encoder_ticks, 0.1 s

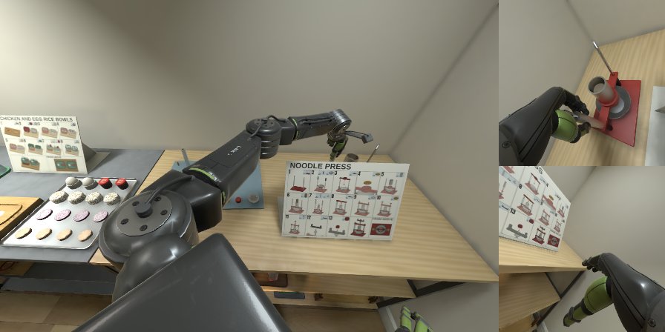R joints 26 47 -90 129 -47 -85 96, 368 -135 71, 58 0 -81, 81 -2 58, 96, tips 15 -12 123, 21 106 124, 4 106 125, -13 107 122, -28 104 102. L joints 85 25 -89 40 70 -53 28, 728 280 182, -1 2 -100, -99 -12 1, 11, tips 16 -33 124, 24 -59 125, 6 -60 125, -10 -43 56, -22 -42 51. Torso joints 453. Base. Head 51 43. Camera 76 65 648, 46 57 -68, 78 -63 0
2340,2578,1027,3517,1511,1076,3140,96,15,-12,123,21,106,124,4,106,125,-13,107,122,-28,104,102,3010,2335,1039,2508,2845,1450,2370,11,16,-33,124,24,-59,125,6,-60,125,-10,-43,56,-22,-42,51,453,0,0,2048,2632,2532

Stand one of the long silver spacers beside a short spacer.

2340,2578,1027,3516,1511,1077,3140,96,15,-12,123,21,106,124,4,106,125,-13,107,122,-28,104,102,3011,2335,1040,2508,2846,1449,2370,15,16,-30,124,24,-62,125,6,-63,125,-10,-43,55,-21,-42,51,453,0,0,2048,2630,2531
